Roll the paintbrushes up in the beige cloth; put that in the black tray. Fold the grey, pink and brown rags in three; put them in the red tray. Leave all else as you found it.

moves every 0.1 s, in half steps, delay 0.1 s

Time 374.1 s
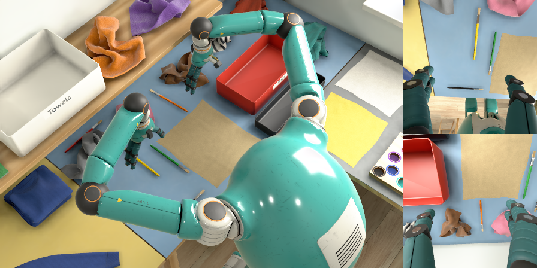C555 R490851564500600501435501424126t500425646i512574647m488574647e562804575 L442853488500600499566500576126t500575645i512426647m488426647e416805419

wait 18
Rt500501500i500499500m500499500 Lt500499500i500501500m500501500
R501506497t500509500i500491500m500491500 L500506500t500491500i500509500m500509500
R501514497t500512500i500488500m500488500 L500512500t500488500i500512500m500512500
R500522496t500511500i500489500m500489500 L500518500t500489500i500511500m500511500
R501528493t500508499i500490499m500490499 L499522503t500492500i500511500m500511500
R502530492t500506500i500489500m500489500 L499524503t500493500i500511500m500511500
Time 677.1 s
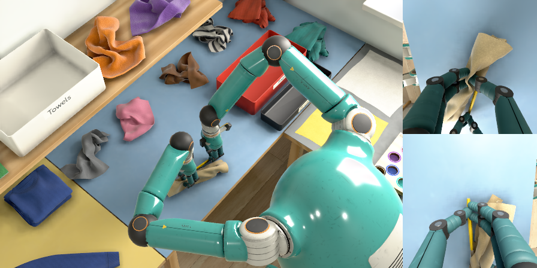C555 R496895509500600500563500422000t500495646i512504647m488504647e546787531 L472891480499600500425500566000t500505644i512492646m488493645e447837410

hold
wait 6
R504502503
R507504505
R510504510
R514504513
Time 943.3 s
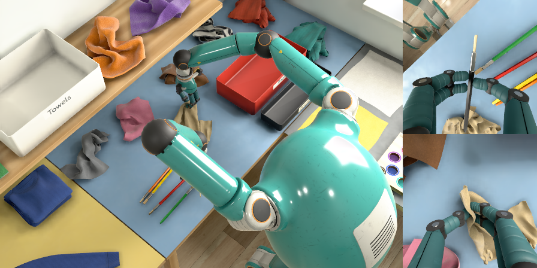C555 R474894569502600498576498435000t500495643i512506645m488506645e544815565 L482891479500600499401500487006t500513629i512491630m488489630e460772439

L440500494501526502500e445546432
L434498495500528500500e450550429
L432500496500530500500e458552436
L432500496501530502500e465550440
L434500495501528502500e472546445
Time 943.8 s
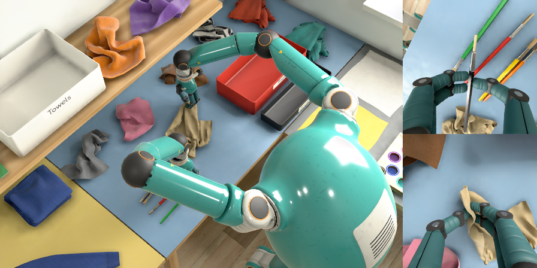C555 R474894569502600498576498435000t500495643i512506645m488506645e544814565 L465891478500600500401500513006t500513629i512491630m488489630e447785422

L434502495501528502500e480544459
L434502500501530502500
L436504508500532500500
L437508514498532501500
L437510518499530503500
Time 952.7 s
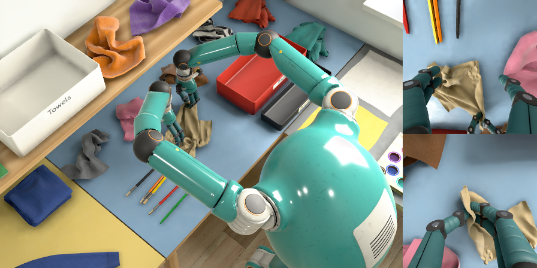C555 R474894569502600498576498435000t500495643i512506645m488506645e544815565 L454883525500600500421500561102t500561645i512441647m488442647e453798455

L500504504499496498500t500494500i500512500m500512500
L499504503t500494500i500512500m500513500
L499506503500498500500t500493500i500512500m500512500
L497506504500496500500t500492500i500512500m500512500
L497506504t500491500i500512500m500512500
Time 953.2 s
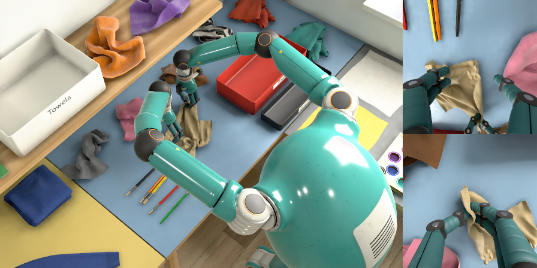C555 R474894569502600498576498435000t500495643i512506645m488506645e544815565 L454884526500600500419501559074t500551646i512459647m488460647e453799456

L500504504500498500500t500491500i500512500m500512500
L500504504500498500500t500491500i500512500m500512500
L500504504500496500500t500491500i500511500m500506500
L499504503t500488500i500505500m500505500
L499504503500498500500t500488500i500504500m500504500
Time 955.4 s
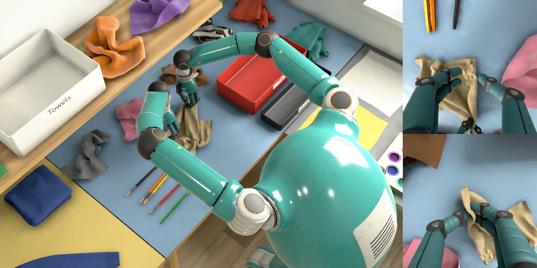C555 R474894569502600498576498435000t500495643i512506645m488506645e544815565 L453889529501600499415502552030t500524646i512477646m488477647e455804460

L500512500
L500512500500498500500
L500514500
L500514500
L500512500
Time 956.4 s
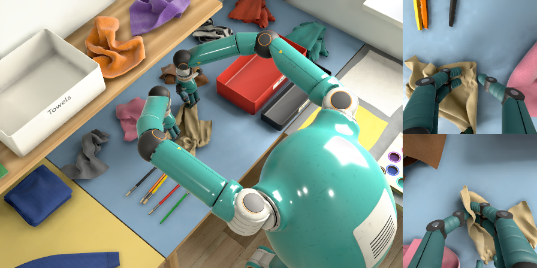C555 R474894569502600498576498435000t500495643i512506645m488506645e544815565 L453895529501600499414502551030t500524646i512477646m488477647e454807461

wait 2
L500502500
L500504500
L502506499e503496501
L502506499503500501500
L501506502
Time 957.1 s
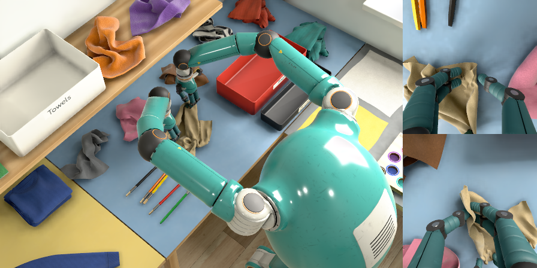C555 R473893569502600498576498435000t500495643i512506645m488506645e544814565 L453896529501600500414501551030t500524646i512477646m488477647e455806461

L500508500500500500500
L500508500
L500506500
L500506500
L500506500
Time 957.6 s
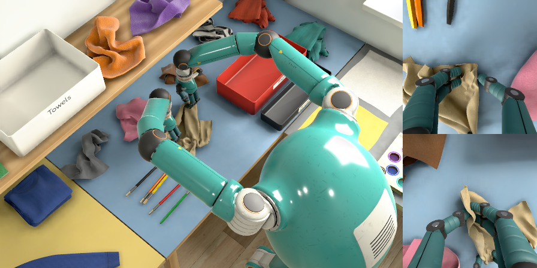C555 R474894569502600498576498435000t500495643i512506645m488506645e544814565 L453898529501600500414501551030t500524646i512477646m488477647e455808461

L500500500
hold
hold
hold
hold
Lm500501500
hold
L500502500
L500506500
L500508500
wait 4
Lt500499500i500501501m500501500
hold
Lt500498499i500501500
Lt500494498i500503499m500504499
L498506501t500490497i500506498m500507498
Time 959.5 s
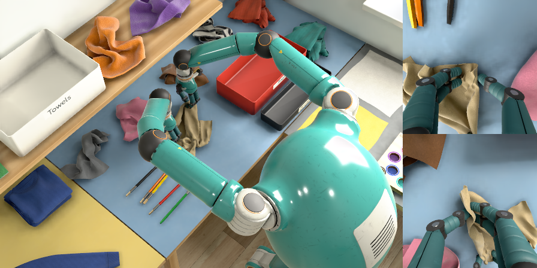C555 R474894569502600498576498435000t500495643i512506645m488506645e544814565 L454898529501600500414501551027t500523645i512478646m488478646e455808461

L498506501499500498500t500488496i500509498m500510497
Lt500490497i500508498
Lt500493498i500507499m500506499
Lt500495499i500505499m500505499
L500504500i500504500m500504500
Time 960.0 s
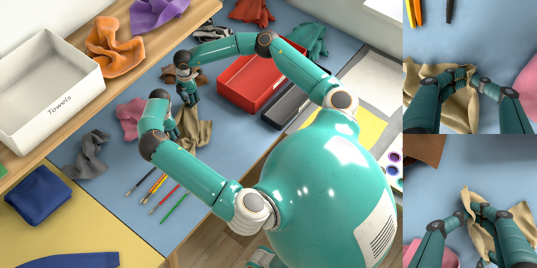C555 R474894569502600498576498435000t500495643i512506645m488506645e544814565 L453899529502600499414502551003t500508641i512488644m488488644e455809462

L500506500t500497500i500503500m500504500
hold
Lt500497500i500503500m500503500
L497508499499500498500t500498500
L497506499t500497499i500503500m500503500
Lt500497499
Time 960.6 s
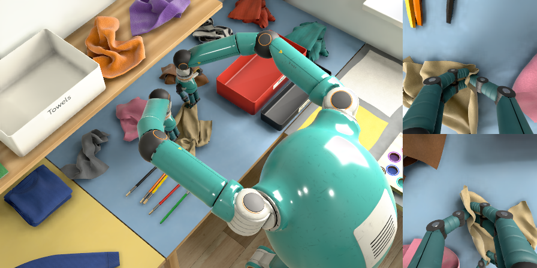C555 R474894569502600498576498435000t500495643i512506645m488506645e544814565 L454899529503600499414503551000t500506642i512491643m488492644e455809462

Lt500496498i500504499m500504499
Lt500495498m500505499
hold
hold
Li500504499
L497506499499500498500
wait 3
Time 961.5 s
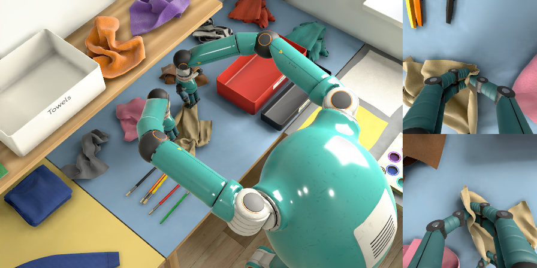C555 R474894569502600498576498435000t500495643i512506645m488506645e544814565 L453899529504600499414504551000t500506642i512492644m488492644e455809462

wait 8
R504496498 L500496500499502503500
R509490495 L502482499499504503500
R518480490 L508464498499506503500t500494498i500504499m500505498
R525472487 L513454495499508503500
R532466483 L519452492500508500500i500505499
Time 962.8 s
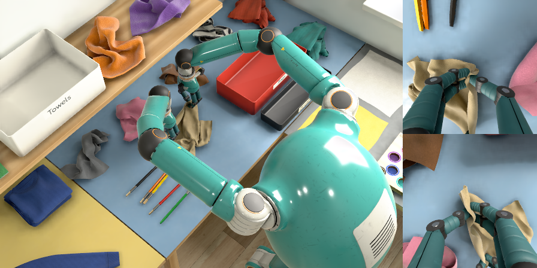C555 R477890567501600498576498435000t500495643i512506645m488506645e547810567 L455892528502600498416502555000t500505642i512492644m488493645e455805461

R535466481 L522456490500508500500m500506498
R534464479 L525458487500506500500t500494497i500506498
R534462479499500498500 L524458485500506500500
R534460479 L524458485500506500500t500493497
R532458480 L522458486499506498500
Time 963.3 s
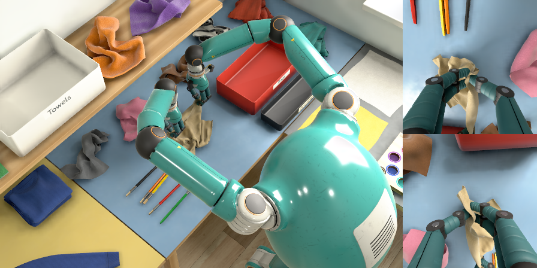C555 R486880562501600498576498435000t500495643i512506645m488506645e556802571 L461880525501600499420502560000t500505643i512492645m488493645e455796456

R530458479 L522456486
R528456480 L521456484498504501500i500506498
R530456479 L524456485
R530456479 L521458484500504500500
R528458480 L521458484m500507498
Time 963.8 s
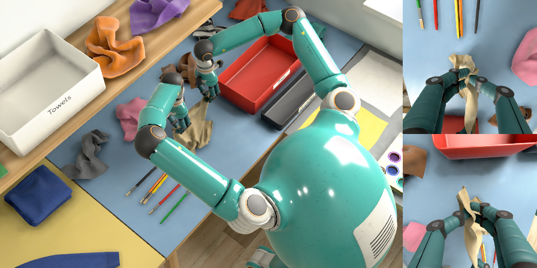C555 R494868556501600498576498435000t500495643i512506645m488506645e564794573 L467869521501600498422502563000t500505643i512492645m488493645e455788451

R528458480 L521456484499504498500e509466484
R528456480 L521456484m500507497e510468485
R530456479e523472496 L524458485500504500500
R529458477e522470495 L524460482t500492497
R529460477 L525458479
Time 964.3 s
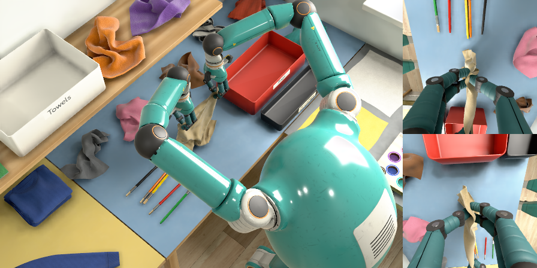C555 R502856550501600498576498434000t500495643i512506645m488506645e571787572 L473857516501600498424502565000t500505643i512492645m488493645e457780446

R530460475 L528460476
R531460474 L530460475i500507497
R530460475 L530460475m500508497
R530460475 L531460474
R530460475 L530460475
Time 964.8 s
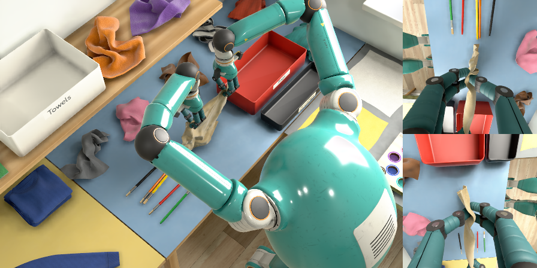C555 R510845543501600498576498435000t500495643i512506645m488506645e578782572 L481846510501600498424502565000t500505643i512492645m488493646e459773440

R531462474 L530462475e502488483
R531462474 L531462474t500492496e496498484
R531462474 L531464474e492504486
R531464474 L532466471e495502487
R532466471 L532466471e500496487
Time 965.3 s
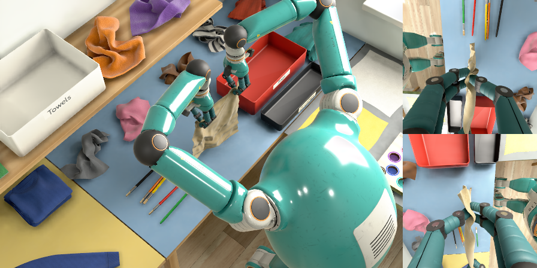C555 R518835536501600498575498434000t500495643i512506645m488506645e584777570 L489836502501600498424502565000t500505643i512492645m488493646e458772435

R534468470 L534466470e500496488
R534468470e513496500 L535468472e498500492
R528474476e507500501 L529476477e495502496
R519484485501500497500 L518484483e496502497
R510492492 L509492491
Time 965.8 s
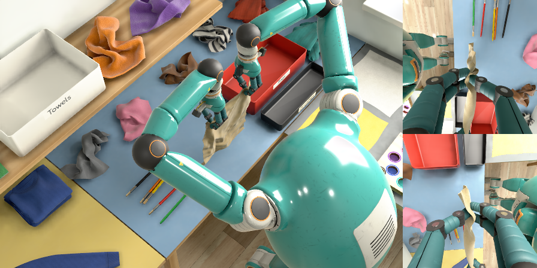C555 R526827529502600498575498434000t500495643i512506645m488506645e588775570 L497828496501600498424502565000t500505643i512492645m488493646e458772433

hold
hold
hold
hold
R500500500
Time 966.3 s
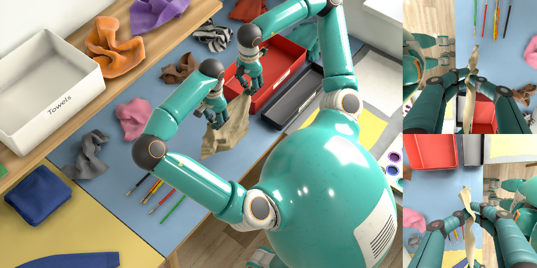C555 R527827529502600499575497434000t500495643i512506645m488506645e588775569 L497828495501600498424502565000t500505643i512492645m488493646e458772433

hold
hold
hold
hold
hold
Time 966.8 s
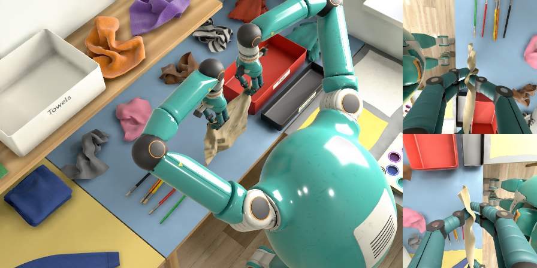C555 R527827529502600499575497434000t500495643i512506645m488506645e588775569 L497828495501600498424502565000t500505643i512492645m488493646e458772433

hold
hold
hold
hold
hold
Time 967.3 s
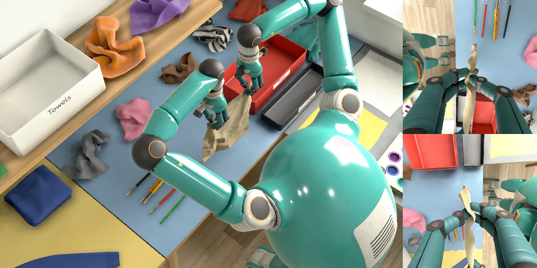C555 R527827529502600499575497434000t500495643i512506645m488506645e588775569 L497828495501600498424502565000t500505643i512492645m488493646e458772433

hold
hold
hold
hold
hold
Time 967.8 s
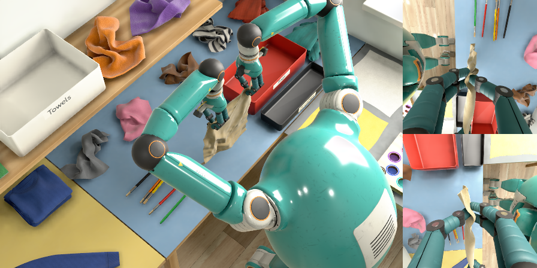C555 R527827529502600499575497434000t500495643i512506645m488506645e588775569 L497828495501600498424502565000t500505643i512492645m488493646e458772433

hold
hold
hold
hold
hold
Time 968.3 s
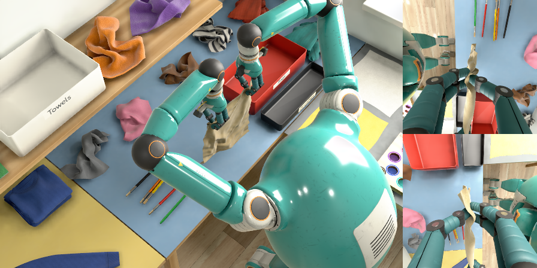C555 R527827529502600499575497434000t500495643i512506645m488506645e588775569 L497828495501600498424502565000t500505643i512492645m488493646e458772433

hold
hold
hold
hold
R500510500 L500510500
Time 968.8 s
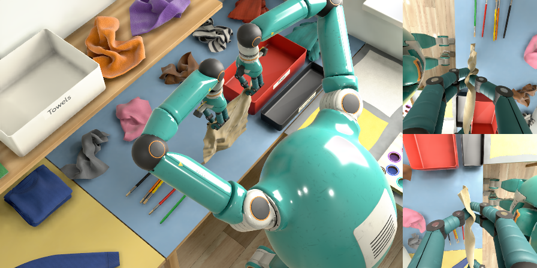C555 R527827529502600499575497434000t500495643i512506645m488506645e588775569 L497828495501600498424502565000t500505643i512492645m488493646e458772433

R500522500 L500520500
R500536500 L500534500
R500544500498500501500 L500544500
R500548500 L500548500
R499548503 L498546501
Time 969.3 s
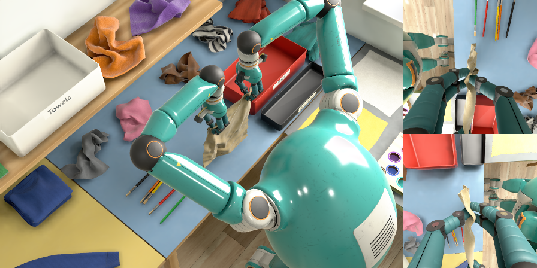C555 R527837529502600498575497434000t500495643i512506645m488506645e587779572 L498837495501600498424502565000t500505643i512492645m488493646e456775434

R496546505 L493544504499502498500
R490540510 L488540511
R479536516 L480536518
R474532523 L474532523
R470528525e485508501 L470528525
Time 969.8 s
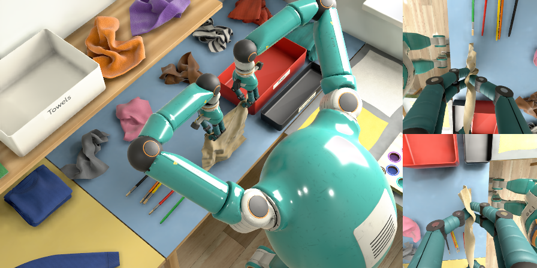C555 R523848532502600498575497434000t500495643i512506645m488506645e584783574 L493848499502600497425503566000t500505643i512492645m488493646e453781437

R469526526 L470528525
R470526525 L469526526
R470530525 L469528526e497514511
R469530526 L470530525
R470530525 L470530525
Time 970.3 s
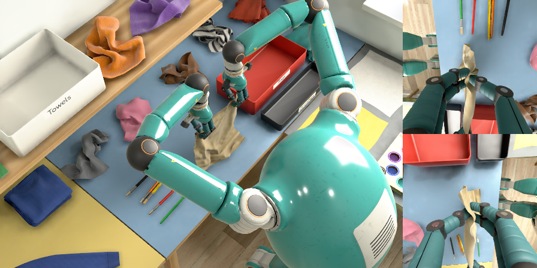C555 R514855539502600498576497435000t500495643i512506645m488506645e578787574 L485856506502600497425504566000t500505643i512492645m488493646e452786441

R471530523 L470530525
R471532523 L472530524
R472532524 L472532524
R472532524 L472532524
R470532525 L472532524
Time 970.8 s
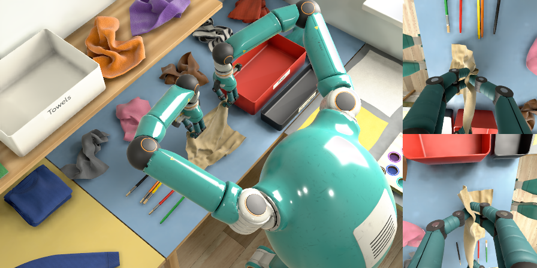C555 R507864546502600498576497435000t500495643i512506645m488506645e573792575 L478864512502600497425504566000t500505643i512492645m488493646e451792445

R470532525 L473532526
R471532523 L472532524
R473532522e480512497 L472532524
R474532523 L472534524
R472532524 L472534524
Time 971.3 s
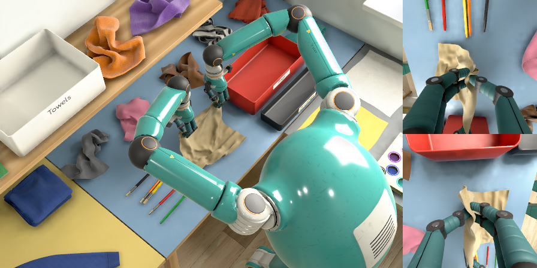C555 R499872552502600498576497435000t500495643i512506645m488506645e567797575 L470873519502600497425504566000t500505643i512492645m488493646e450798450

R471534523 L472532524
R472534524 L474532523
R474534523 L474534523
R471532523 L472532524
R471532523 L472532524
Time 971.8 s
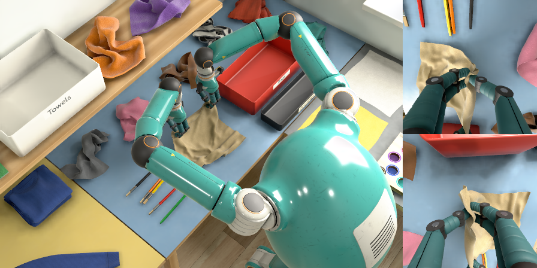C555 R492882559503600498576497435000t500495643i512506645m488506645e560803574 L463882526502600497425504566000t500505643i512492645m488493646e451806455

R472532524 L472532524
R472532524 L471532523
R470532525 L470530525
R470530525501500502500 L472532524
R472530524 L472530524
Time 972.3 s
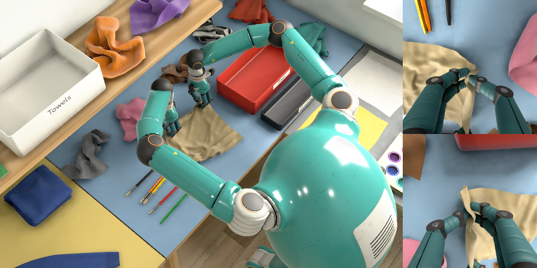C555 R484890566502600498576497435000t500495643i512506645m488506645e554811572 L455891532502600497425504566000t500505643i512492645m488493646e454813461

R477524517 L478524519
R483518511 L484516513
R492508507 L492508507
hold
hold
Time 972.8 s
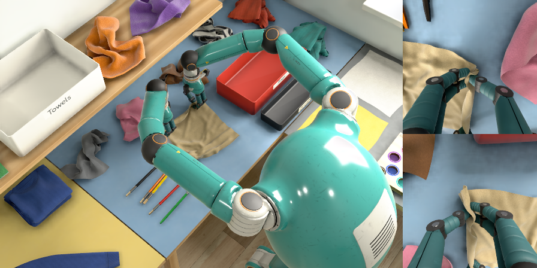C555 R480894569502600498576497435000t500495643i512506645m488506645e550814570 L452895535502600498425503566000t500505643i512492645m488493646e456817465

hold
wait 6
R505492497 L504492495
R511482492 L510482490500498500500
R517468486 L517470486e493466483
R523460483 L522462481e491460475
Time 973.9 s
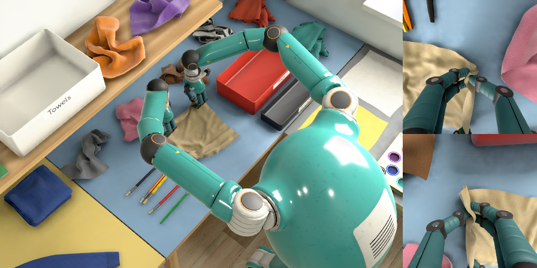C555 R482892567502600498576498435000t500495643i512506645m488506645e553811571 L453892534502600498425503566000t500505643i512492645m488493646e454813462

R525458479 L522456479
R525458479 L524456478500500500500
R522456481 L522456481
R519454485 L518454483
R518452488e516468500 L516454484
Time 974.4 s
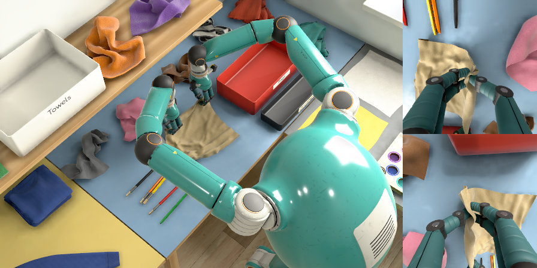C555 R488880562501600498576498435000t500495643i512506645m488506645e559803573 L459880529502600498424502565000t500505643i512492645m488493646e452804456

R516450487e518468499 L517452486
R516450487e515470499 L516450487500500500500
R516452487 L514450488
R512450489 L512450489
R511452492 L510452490
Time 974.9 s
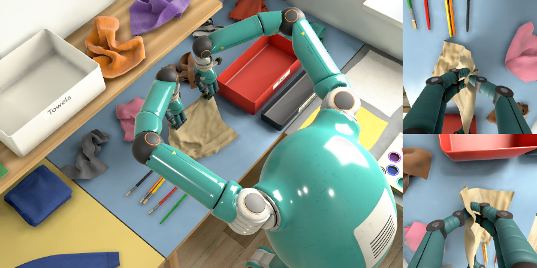C555 R492866559502600498576498435000t500495643i512506645m488506645e564795573 L463867525502600499424502565000t500505643i512492645m488493646e452796452

R504448495 L507448496
R503446496 L504446498
R502448499 L501448497
R500448500 L499448498
R500448500 L500446500
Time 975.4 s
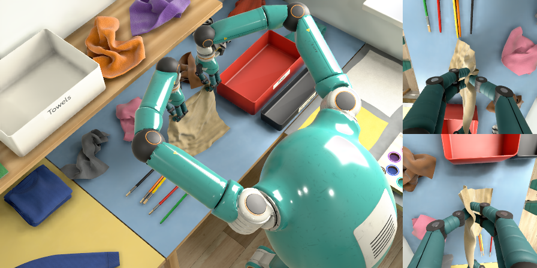C555 R494852558502600498576498434000t500495643i512506645m488506645e566790572 L464853524502600498424502565000t500505643i512492645m488493646e454790451

R500448500 L502448499
R505452497 L505452497
R508458493 L508460493
R514476488e511484496 L514478488
R520498482e516488500 L521496484
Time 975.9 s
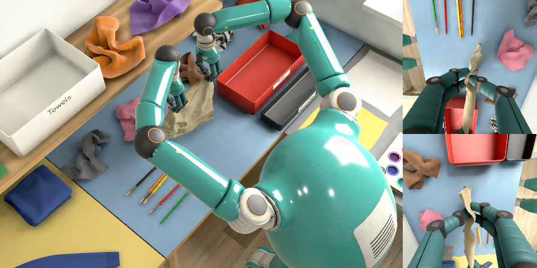C555 R495840557501600498575498434000t500495643i512506645m488506645e567785570 L465840523502600499424502565000t500505643i512492645m488493646e456785449

R525518479 L525518479
R527530478 L528530476
R530538475 L527540474
R528538476 L526538477e491504484
R528540476 L529538477e492504486
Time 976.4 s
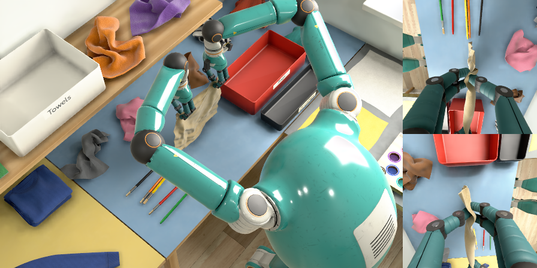C555 R502846550502600498576498435000t500495643i512506645m488506645e573786572 L472847517501600498424502565000t500505643i512492645m488493646e453786445

R529540477 L529538477e495502491
R528538476 L526540477e492506490
R526538477 L526540477
R527540478 L526540477
R527540478 L527540478
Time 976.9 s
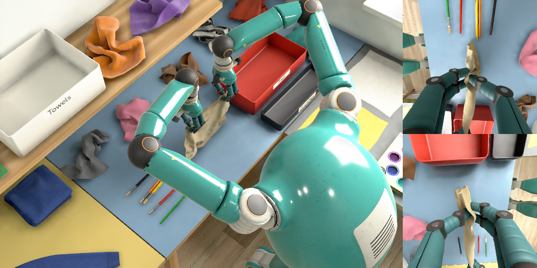C555 R509857544501600498576498435000t500495643i512506645m488506645e576789575 L480857510501600498424502565000t500505643i512492645m488493646e451788443

R526540477 L527540478
R526540477 L527540478
R527540478 L526540477
R527540478e504504503 L526540477
R526540477e498506501 L526540477
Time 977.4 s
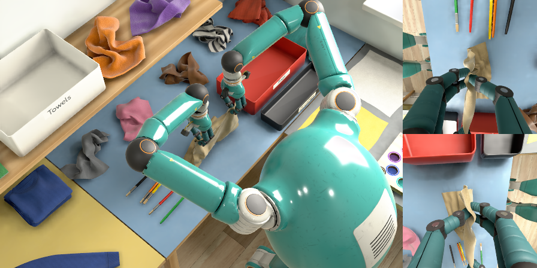C555 R516868538501600498576498435000t500495643i512506645m488506645e577792576 L487868504502600498424502565000t500505643i512492645m488493646e450791443

R526538477 L526540477
R527540478 L527540478
R525540479 L527540478e500508509
R524542478 L527540478
R526540477 L525540479
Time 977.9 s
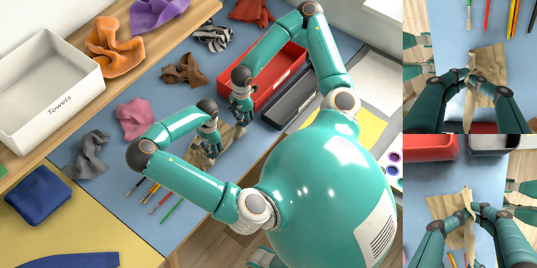C555 R523879532501600498576497435000t500495643i512506645m488506645e576796577 L494879498502600498424502565000t500505643i512492645m488493646e450794445

R527540478 L524542478
R527542478 L526542477
R524540478 L527540478
R525538479e483516498 L525538479
R521532484 L520532482
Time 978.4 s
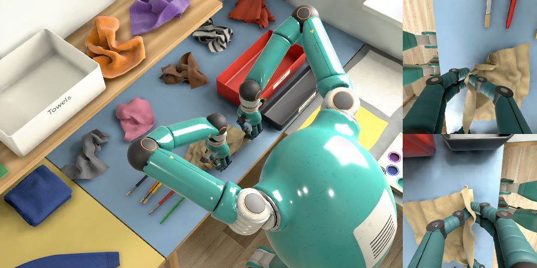C555 R530890526501600498576497435000t500495643i512506645m488506645e573801578 L501890492501600498424502565000t500505643i512492645m488493646e450800450

R514524488 L514524488502500499500
R508514493 L508514493
R503502496
hold
hold
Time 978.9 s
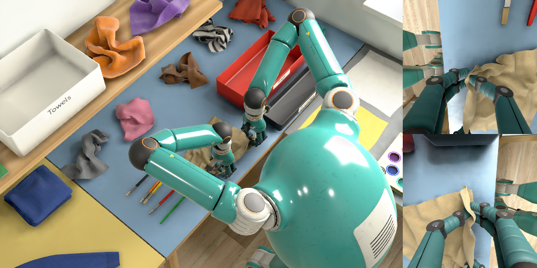C555 R533894523501600498576497435000t500495643i512506645m488506645e572803578 L504895490502600499424502565000t500505643i512492645m488493646e450802451

hold
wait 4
R500500500502500499500
hold
hold
hold
